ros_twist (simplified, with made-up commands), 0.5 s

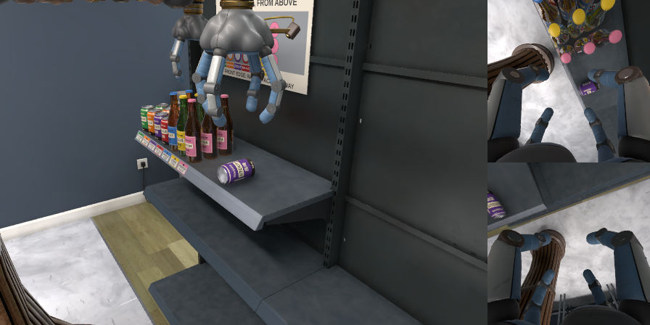R 443 -527 331, 0 0 -100, -89 -45 0, 100, tips 0 -60 179, 59 0 179, 0 60 179, -60 0 179. L 605 -40 321, -2 1 -100, 93 37 -1, 107, tips 0 63 179, 63 0 179, 0 -63 179, -63 0 179. Base. Camera 62 -1096 502, 53 76 -38, 82 -57 1

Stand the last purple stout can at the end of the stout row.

right_twist: {linear: {x: 0.000, y: -0.002, z: -0.001}, angular: {x: 0.00, y: 0.00, z: 0.00}}
right_gripper: {position: 0.100}
right_thumb: {thumb_x: 0.000, thumb_y: 0.000, thumb_z: 0.000}
right_index: {index_x: 0.000, index_y: 0.000, index_z: 0.000}
right_middle: {middle_x: 0.000, middle_y: 0.000, middle_z: 0.000}
right_ring: {ring_x: 0.000, ring_y: 0.000, ring_z: 0.000}
left_twist: {linear: {x: 0.065, y: -0.221, z: -0.242}, angular: {x: 0.01, y: 0.00, z: -1.43}}
left_gripper: {position: 0.107}
left_thumb: {thumb_x: 0.000, thumb_y: 0.000, thumb_z: 0.000}
left_index: {index_x: 0.000, index_y: 0.000, index_z: 0.000}
left_middle: {middle_x: 0.000, middle_y: 0.000, middle_z: 0.000}
left_ring: {ring_x: 0.000, ring_y: 0.000, ring_z: 0.000}
cmd_vel: {linear: {x: 0.000, y: 0.000}, angular: {z: 0.000}}
